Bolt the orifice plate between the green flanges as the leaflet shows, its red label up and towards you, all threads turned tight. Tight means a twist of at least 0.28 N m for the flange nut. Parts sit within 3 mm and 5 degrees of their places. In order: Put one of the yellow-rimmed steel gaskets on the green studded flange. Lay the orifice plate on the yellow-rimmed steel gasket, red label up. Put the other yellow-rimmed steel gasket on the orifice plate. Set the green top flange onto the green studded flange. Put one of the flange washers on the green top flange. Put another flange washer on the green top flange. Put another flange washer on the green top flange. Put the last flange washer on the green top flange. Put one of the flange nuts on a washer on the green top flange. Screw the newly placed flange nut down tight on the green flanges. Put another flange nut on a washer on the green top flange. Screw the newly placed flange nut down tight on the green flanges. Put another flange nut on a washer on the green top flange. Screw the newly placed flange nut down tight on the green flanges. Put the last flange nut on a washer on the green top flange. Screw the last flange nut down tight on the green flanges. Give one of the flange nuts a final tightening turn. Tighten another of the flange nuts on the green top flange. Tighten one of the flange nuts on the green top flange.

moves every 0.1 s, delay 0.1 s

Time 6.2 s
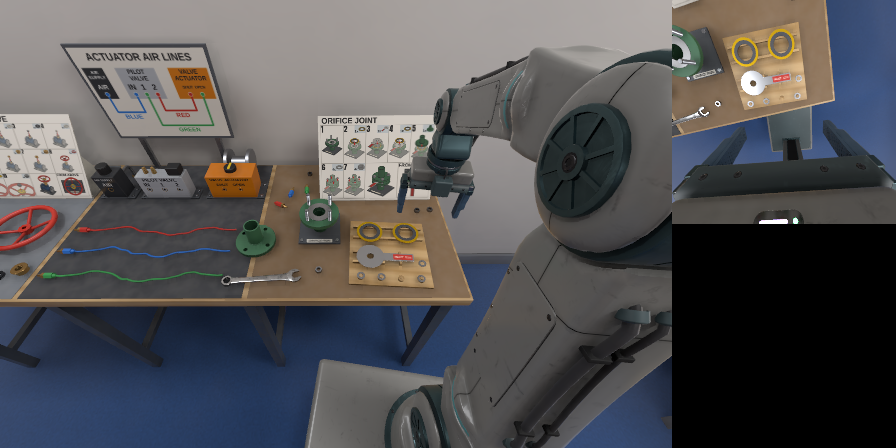C548 R553618361500600500599500485110e544525280

hold
R500497500
R500492500
R500489500500500501500
R500489500
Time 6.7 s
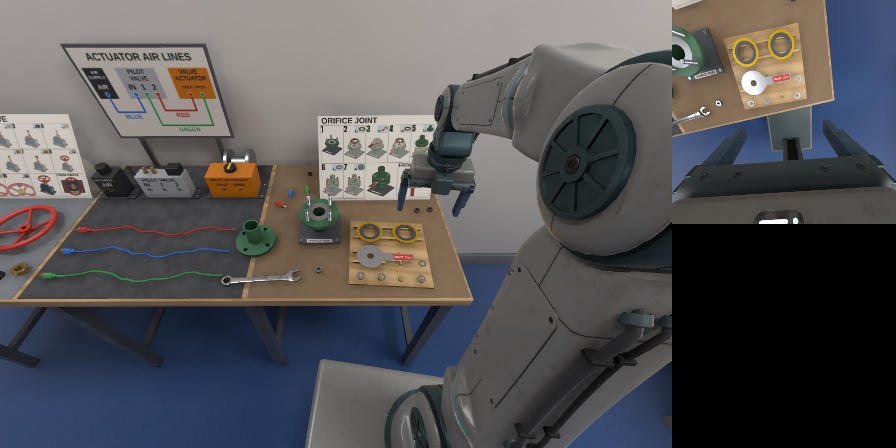C548 R553616361500600500599500485110e544525280

R500492500
R500496500
hold
hold
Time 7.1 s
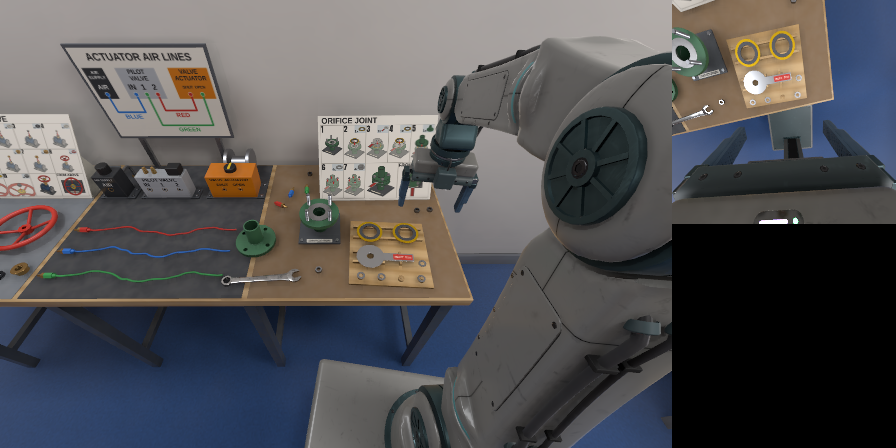C548 R553613361500600500599500485110e544524278

B501500500
B510500500
B521500500
B527500500
B520500500
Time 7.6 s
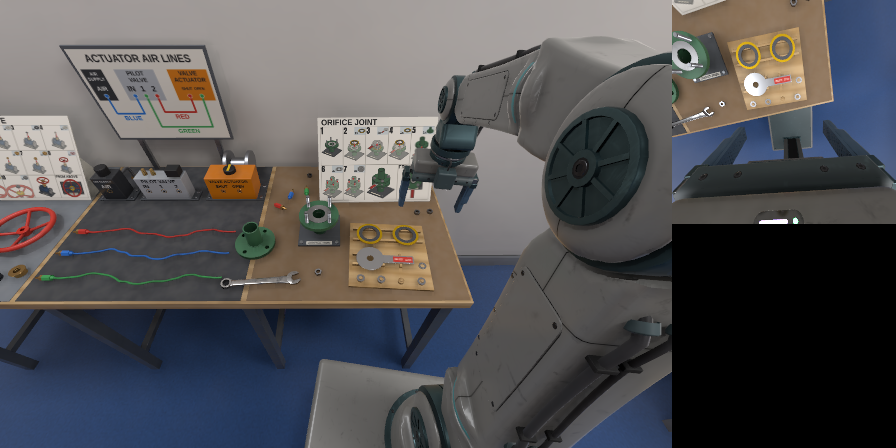C548 R553613362500600500599500485110e544524279

hold
hold
hold
hold
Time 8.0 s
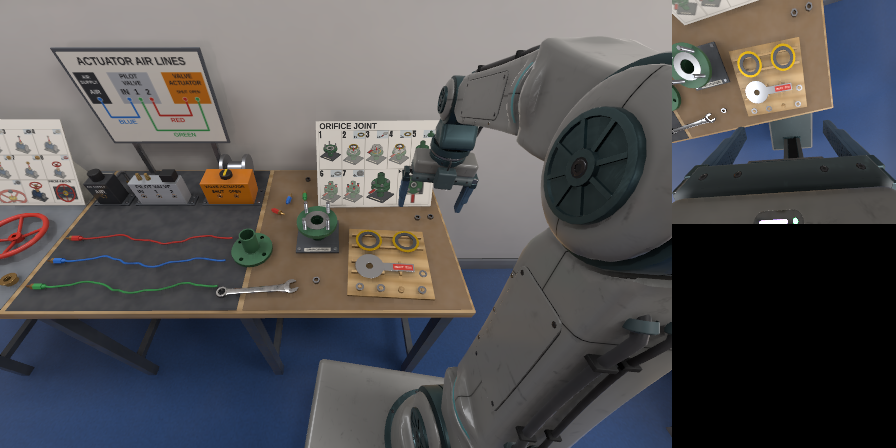C548 R553613362500600500599500485110e544524279

hold
hold
R502510507500499500500
R503522516500498500500
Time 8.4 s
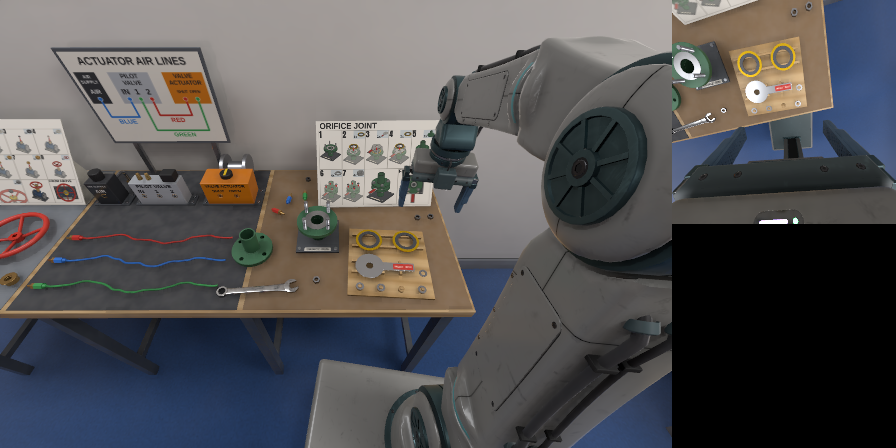C548 R553613361500600500599500485110e544524279

R505534524500498500500
R506541528500497500496
R506546530500496500500
R506548531501496499497
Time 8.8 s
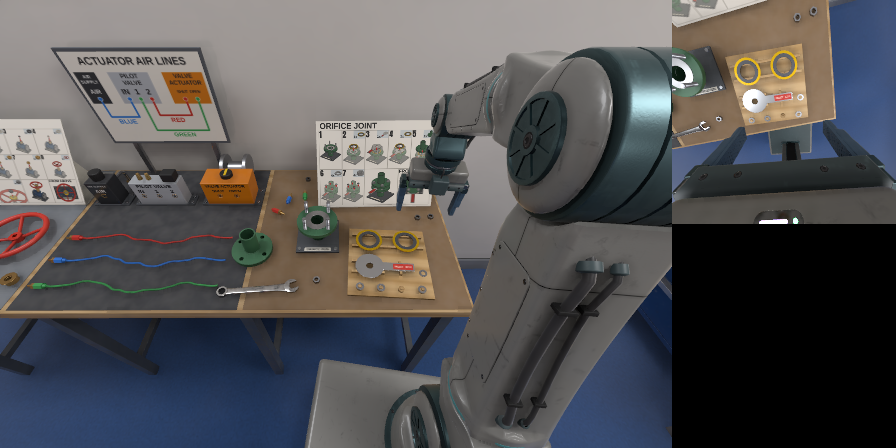C548 R555626370500600499599500488107e544528292

R506549530501496500500
R506549529501496500500
R506550527501497500500
R505551525501497500496
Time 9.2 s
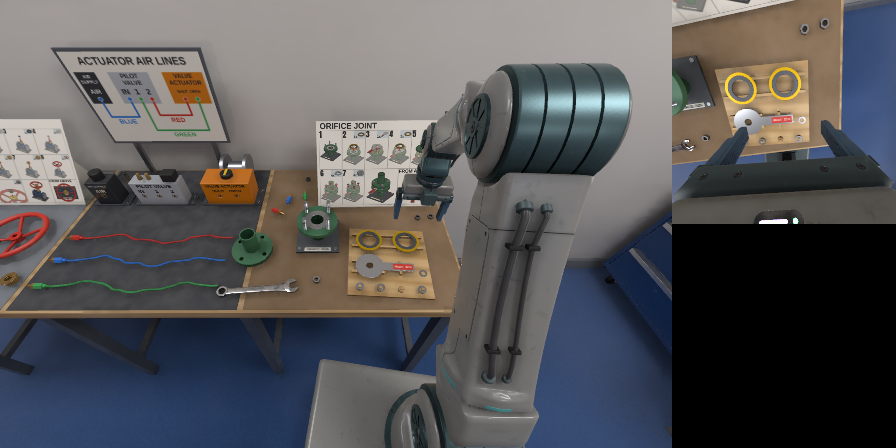C548 R558646382500600499600500494104e545537311

R504550521500496500500
R504548517
R503539511501498500500
R501528506
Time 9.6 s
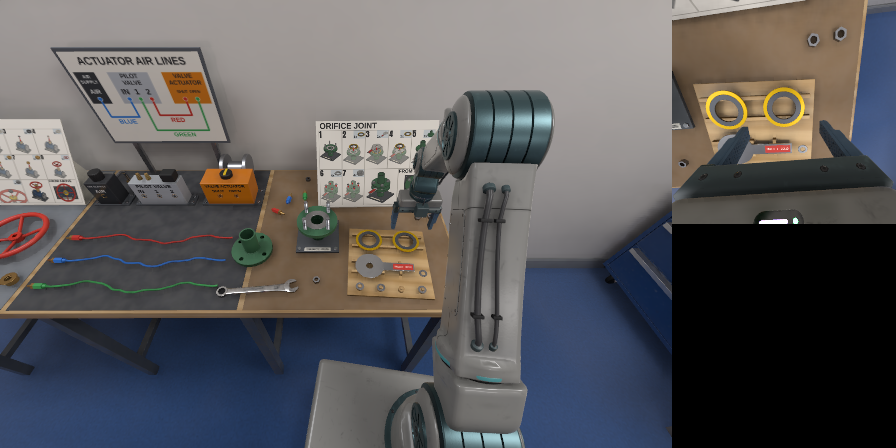C548 R560667391500600499600500499100e548549327

R500514502
hold
hold
hold
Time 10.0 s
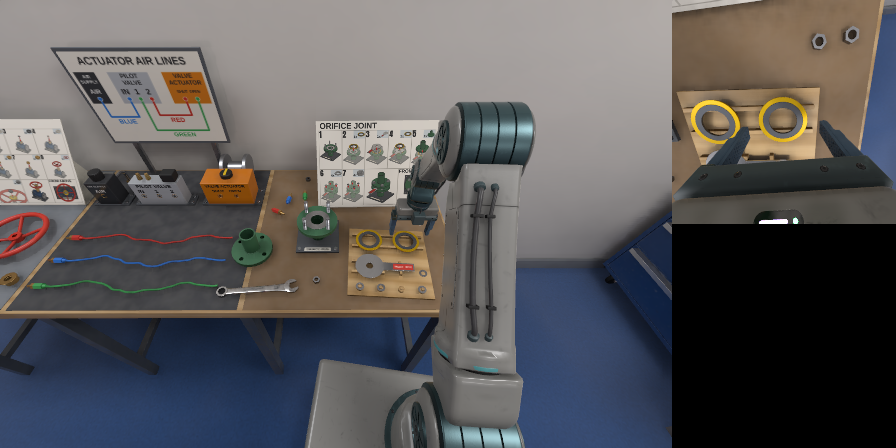C548 R560675393500600500600500500100e548554331

R500500500
hold
hold
R499509499
R498518498
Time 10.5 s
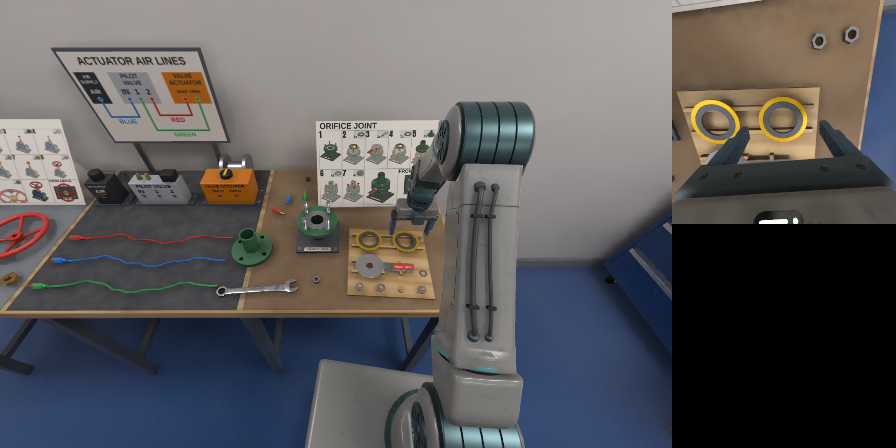C548 R560675393500600500600500500100e548553331

R498521498
R499517499
R500513499
R501509500
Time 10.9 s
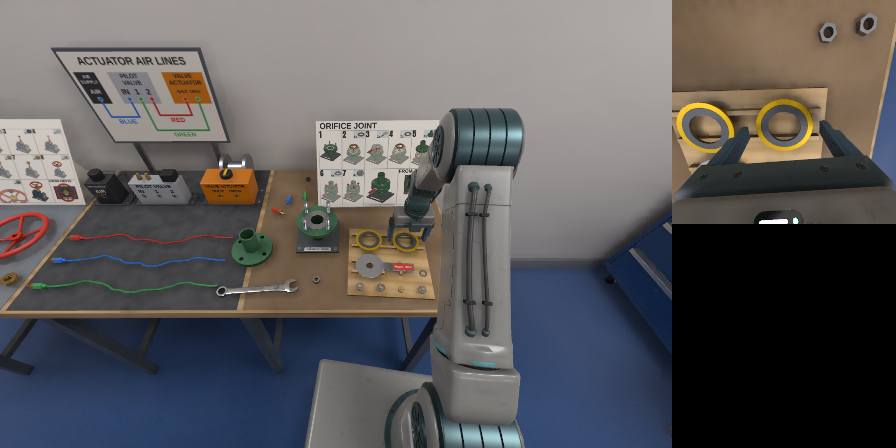C548 R560683392500600500600500500100e549557334

R501504500
hold
R500500500
R500500500500500500460
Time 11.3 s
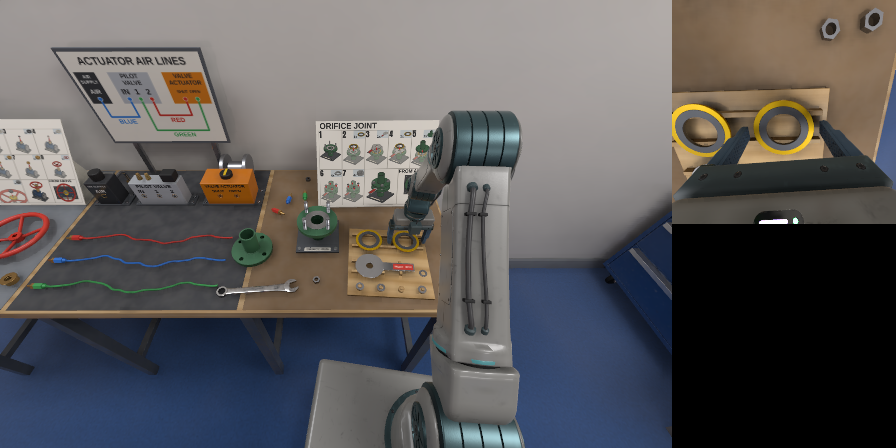C548 R560685392500600500600500500100e549558335

R500500500500500500460
R500500500500500500460
R500500500500500500490
R500500500500500500490
R500500500500500500490
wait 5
R498490500
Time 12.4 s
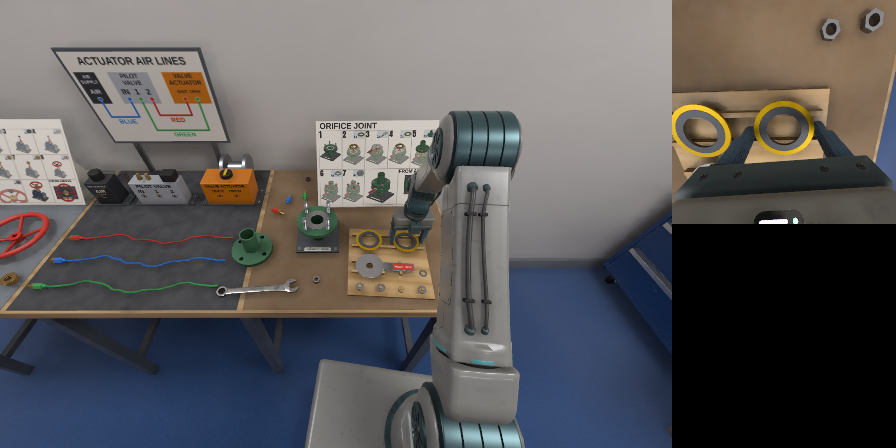C548 R560685392500600500600500500085e549559335

R494480501
R484473502
R473472503
R461471505
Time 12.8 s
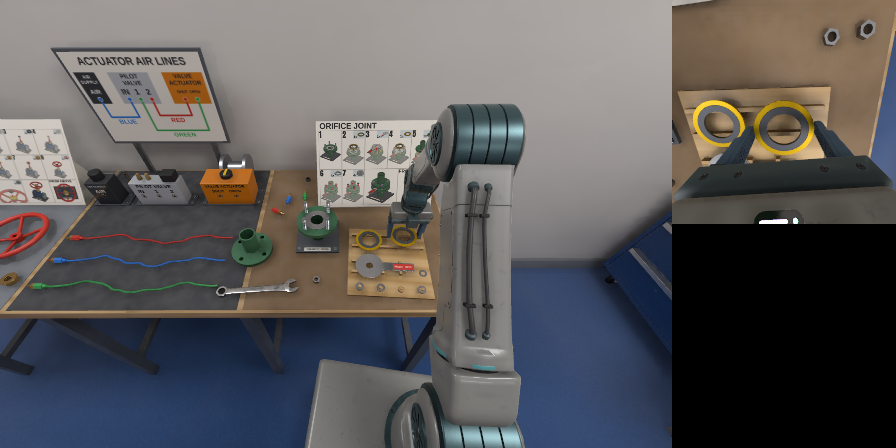C548 R555677393500600500600500500085e547555332

R453471506
R449473506
R449475506
R449477506
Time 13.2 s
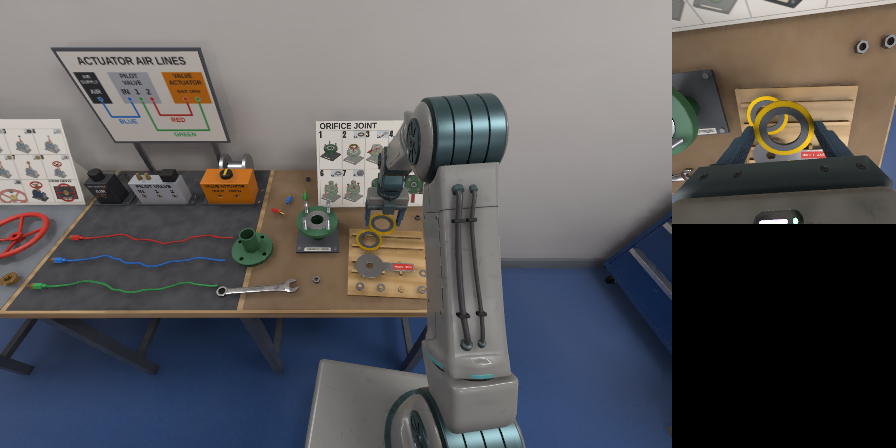C548 R536665395500600500600500500085e537550327

R448478507
R447479507
R447480507
R447482507
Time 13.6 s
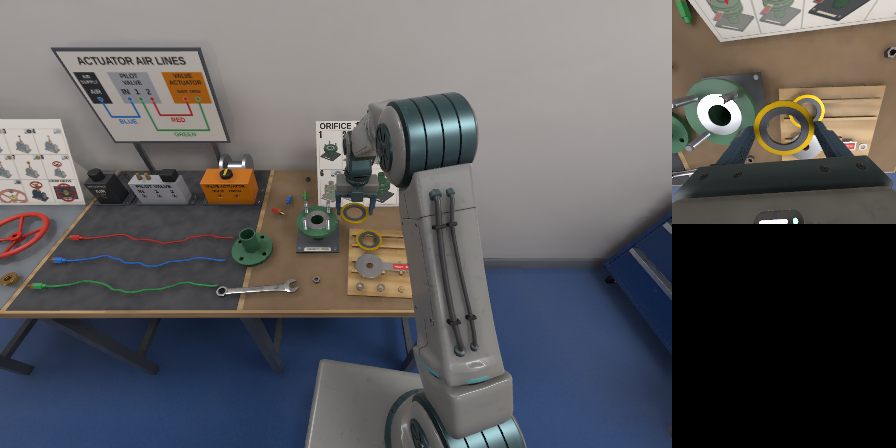C548 R514656398500600500600500500085e527549325

R448484507
R453490506
R461496504500500500500
R474505503
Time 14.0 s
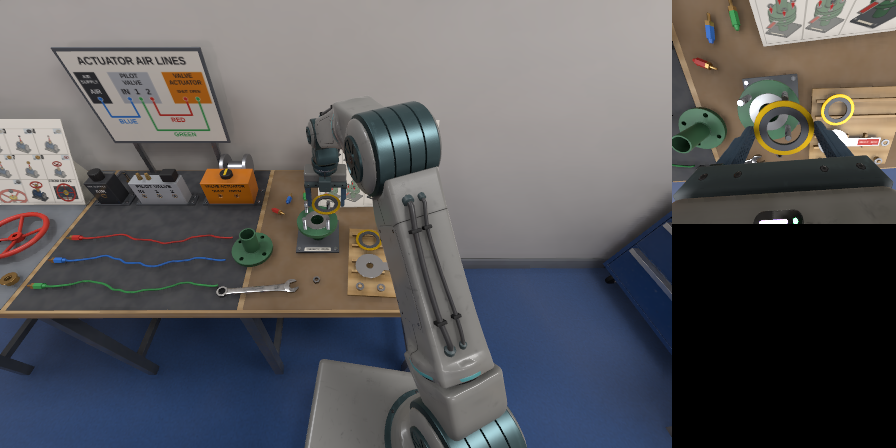C548 R493650401500600500600500500085e518552325

R484509503
R493508501
hold
hold
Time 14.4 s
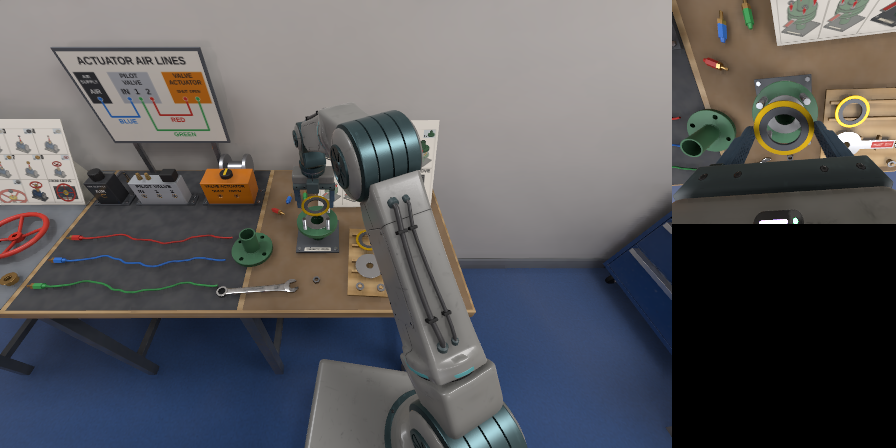C548 R487653402500600500600500500085e514556327

hold
hold
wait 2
R501502500
R501505499
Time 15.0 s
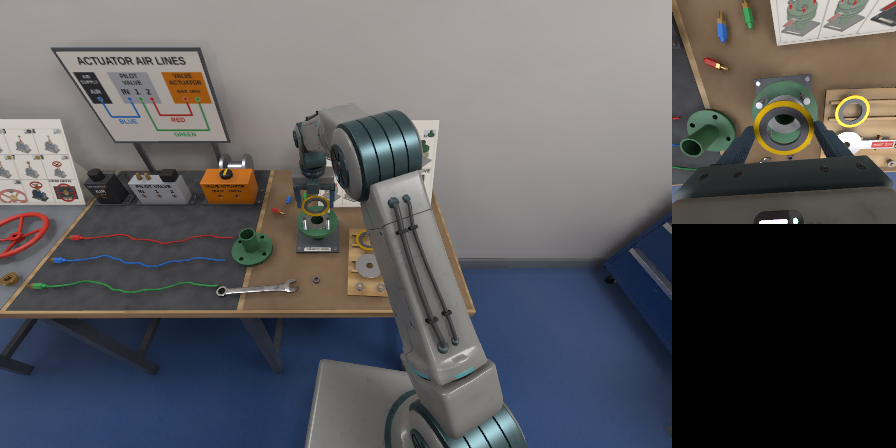C548 R487653402500600500600500500085e514556327

R501507499
R501507500
R500507500
R500507500
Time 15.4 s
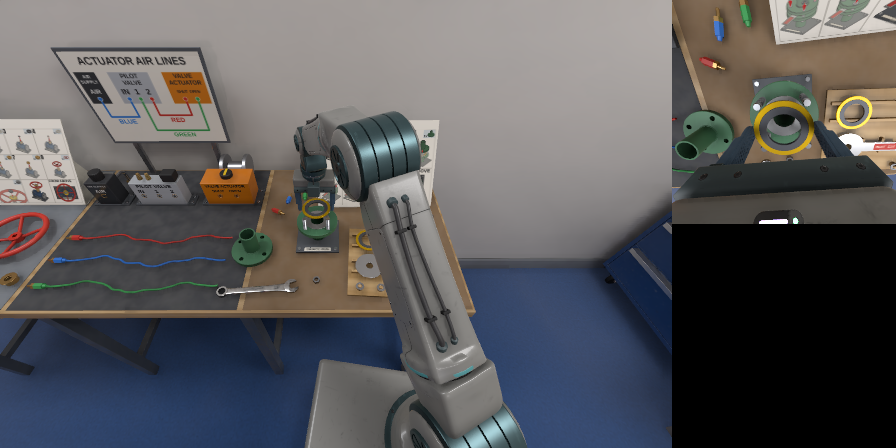C548 R488656402500600500600500500085e514556327

R500510500
R501512500
R501514500
R500514499
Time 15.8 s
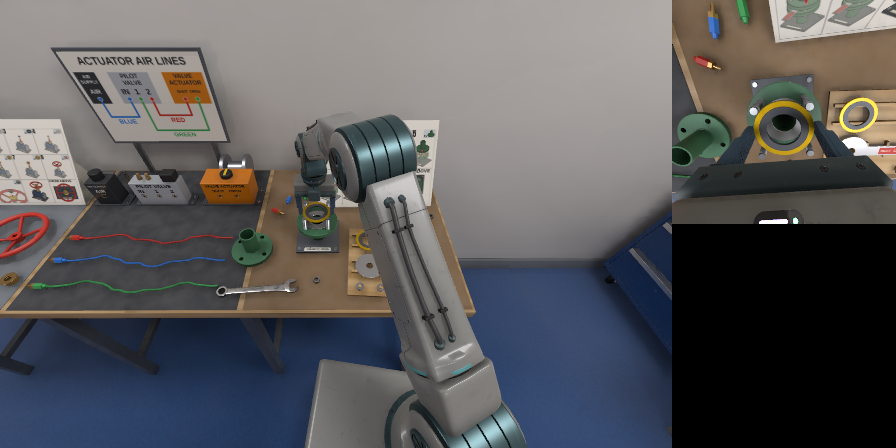C548 R488661402500600500600500500085e513558329

R500514499
R500513500
R500510501
R500507501
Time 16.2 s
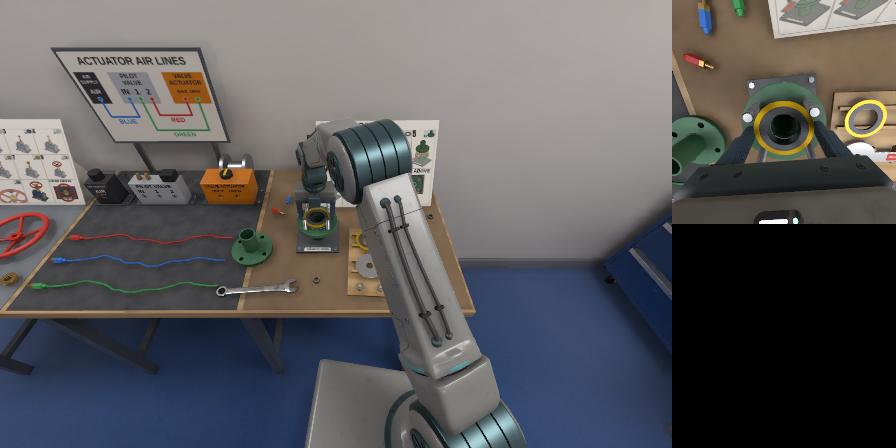C548 R488666402500600500600500500085e512561330

R500503500
hold
hold
R500501500500500500511
hold
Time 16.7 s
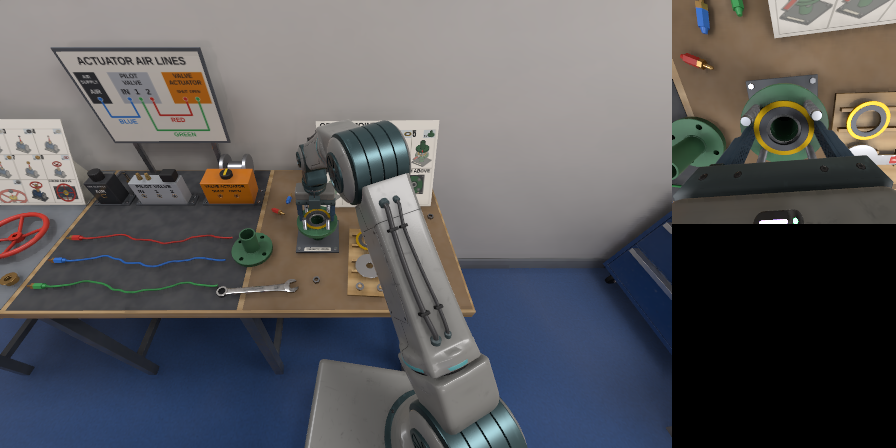C548 R487668402500600500600500500085e512561331

hold
hold
hold
hold
R501488499
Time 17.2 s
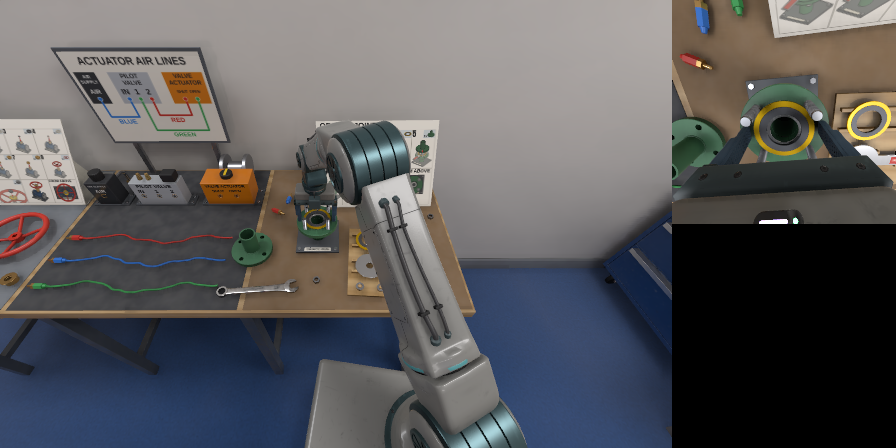C548 R487668402500600500600500500096e512562331

R502476498
R506470496
R512471494500499500500
R519476490499494500500
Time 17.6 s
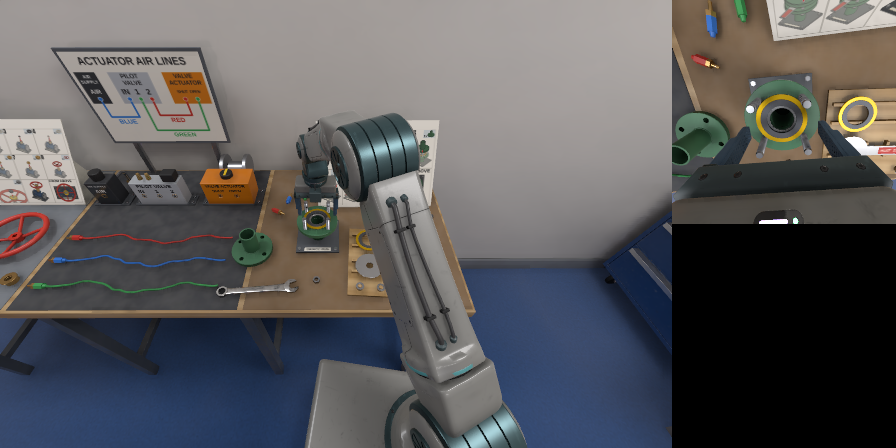C548 R489659401500600500600500500096e514557328

R525482485499488500500
R533491480500479500500e519479484
R538497477500471500487e523479484
R542503475500467500500
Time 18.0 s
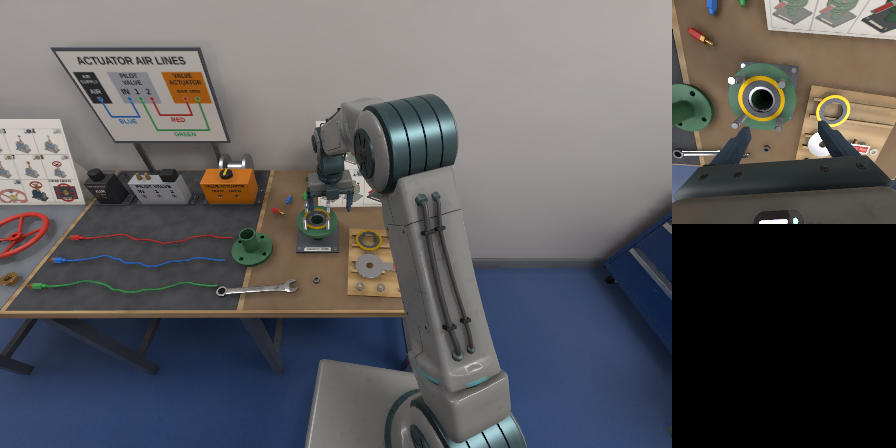C548 R501652394500600500598500522096e521548322

R542508476500466500483
R542512476500466499500
R541514476500466499489
R541516476500466500500
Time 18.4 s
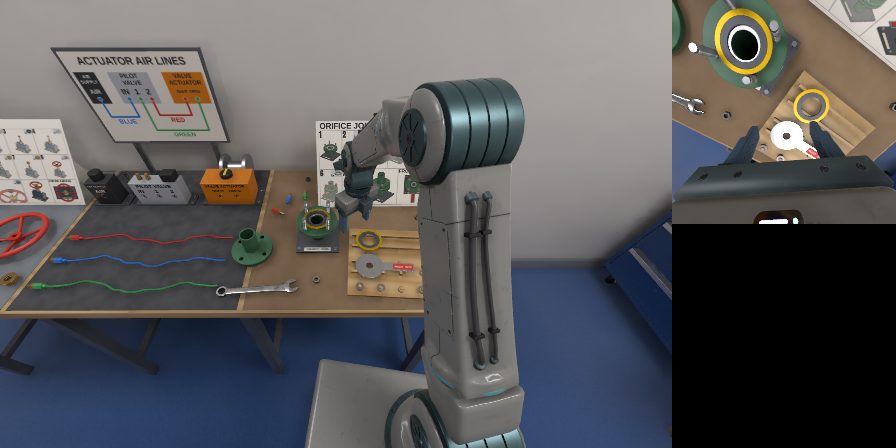C548 R518656384500600500575500566061e532542317

R541518476500466500489
R539521477500466500500
R537523478500466500494
R533527481500470499500
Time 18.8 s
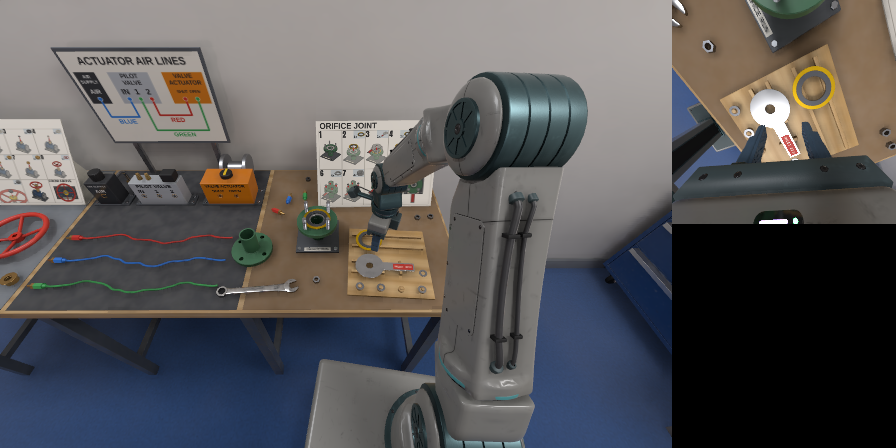C548 R534664374500600500535500594044e543540315

R527529485500475499500
R516527490500485500500
R509522495500494500500
R504513498
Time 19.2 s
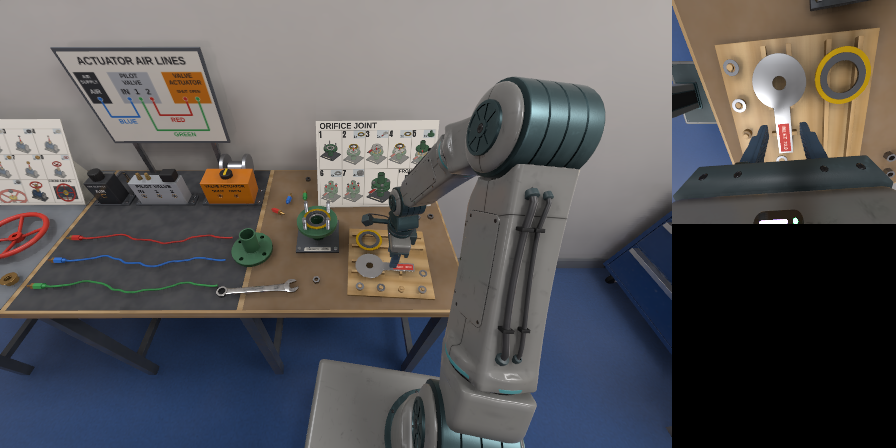C548 R544675368500600500506500600044e551543318

hold
hold
hold
hold
hold
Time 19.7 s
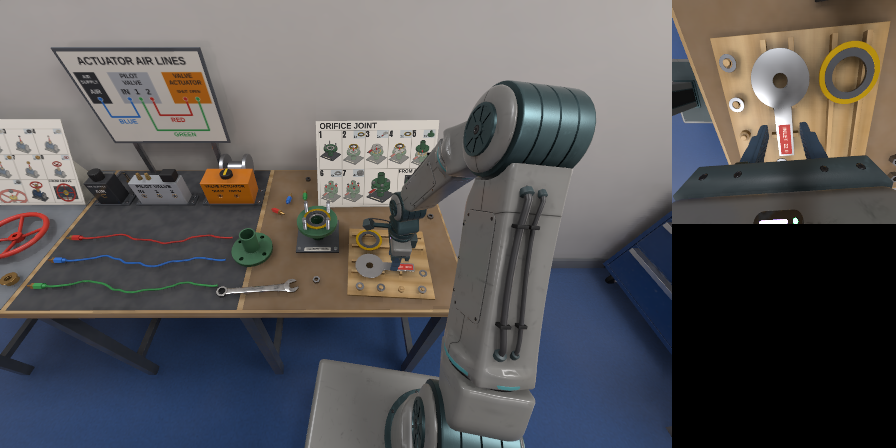C548 R544678368500600500505500600044e552544321

hold
R499507500500500500497
R498514500
R498516500
R499512500
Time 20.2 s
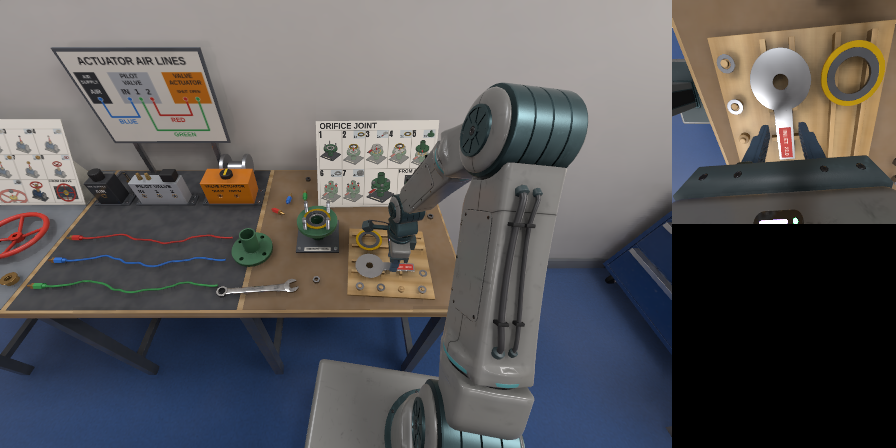C548 R544680368500600500506500600041e551546323

R500509500
R500507501
hold
R500501500
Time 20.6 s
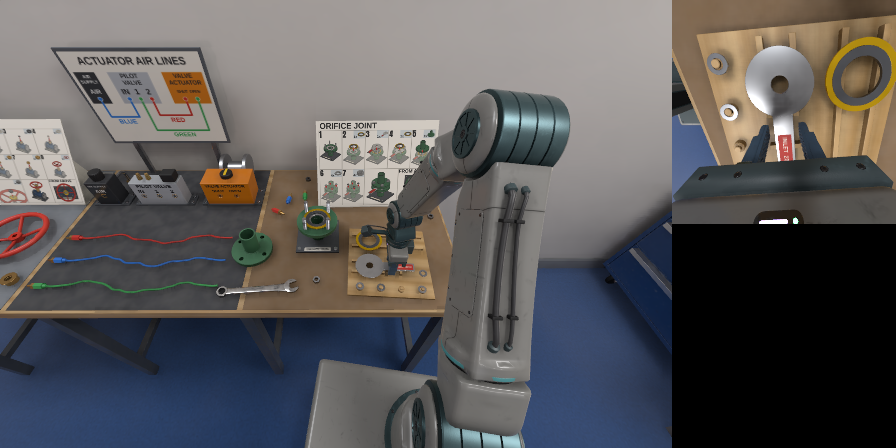C548 R544685368500600500505500600041e551548326

R500500500500501500460
hold
R500500500
hold
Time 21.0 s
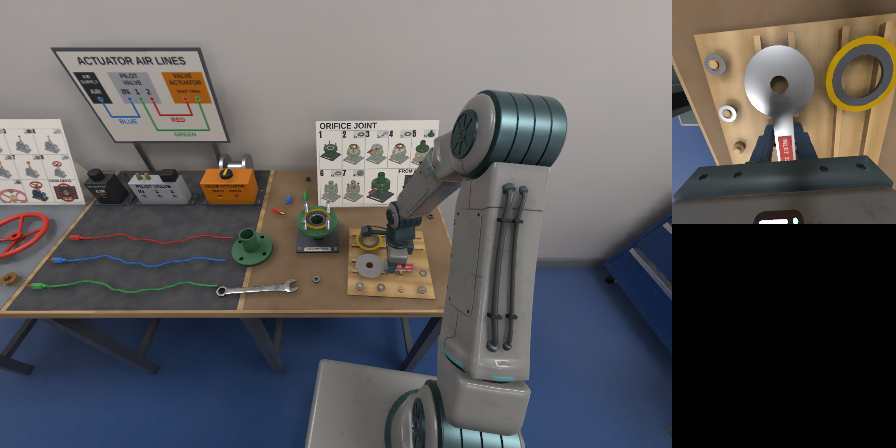C548 R544685368500600500506500600028e551549326

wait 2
R500487500500501500500
R498473500500505500500
R493459501500516500500
R487454503500527500500
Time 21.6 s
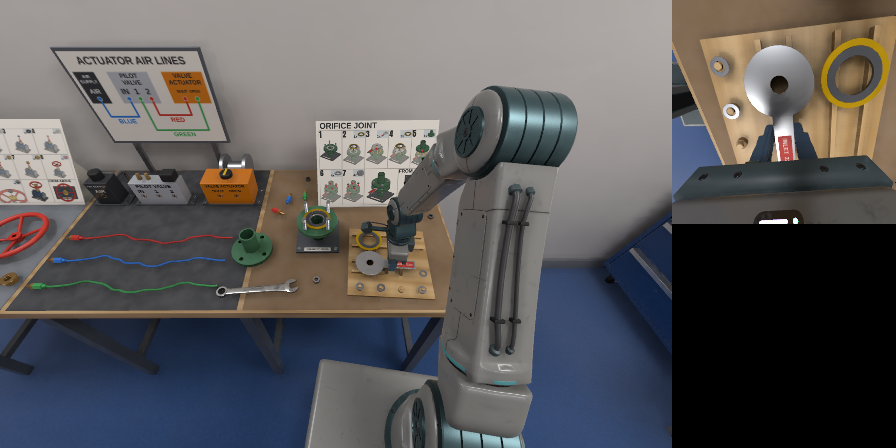C548 R543680368500600500509500600028e551546322

R478455507500533501500
R469460510500533501500
R460467513499534500500
R452473515499536500500
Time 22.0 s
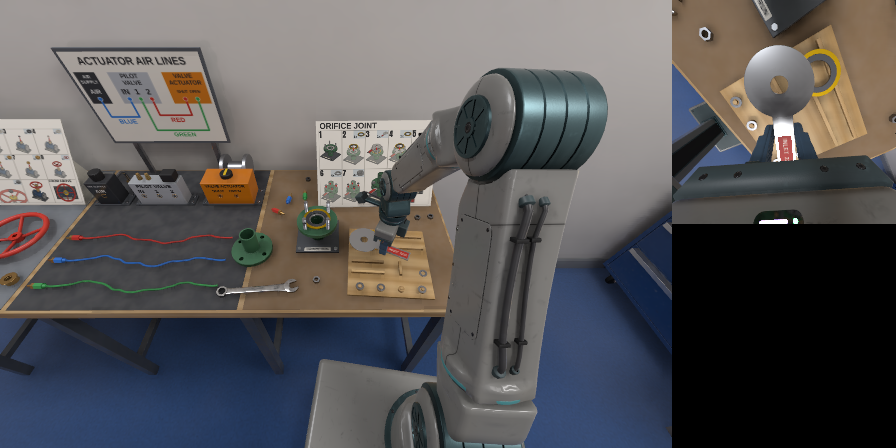C548 R535662371500600500550500587028e543537312

R448481516500537500500
R447487516500537501500
R446491517500537501500
R446493517500536500500
